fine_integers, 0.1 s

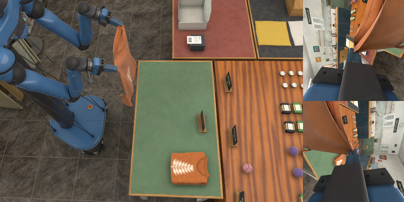R 562 -120 575, 89 12 -44, 43 6 90, 3. L 562 192 576, 89 -13 -45, -44 6 -90, 4. Base. Camera 836 -843 1699, -6 43 -90, 100 3 -5
56223,-11977,57473,14415,16603,10343,252,56229,19243,57559,-14466,16685,-10368,371,0,0,0

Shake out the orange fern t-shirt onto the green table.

55283,-11473,53812,14847,17093,9882,0,55409,19806,53892,-14866,17140,-9934,625,-25,6,0
